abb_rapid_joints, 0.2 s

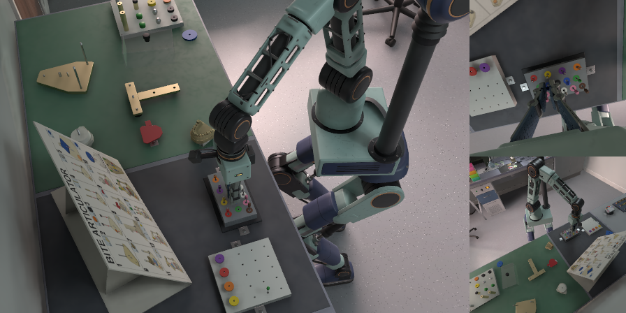R joints -43 13 1 111 0 57 27, 334 296 61, 0 0 -100, 30 -95 0, 9. Torso joints 238. Base. Camera 325 976 1138, 0 -60 -80, -100 1 -1
MoveAbsJ [-42.8,12.9,1.4,110.6,0.0,56.6,26.8], vmax, fine, tool0;
g_MoveTo 9.1;
Set_torso [238.0];
Set_base [0.0,0.0,0.0];

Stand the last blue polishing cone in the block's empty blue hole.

g_MoveTo 14.3;
Set_base [-0.1,-0.1,0.0];
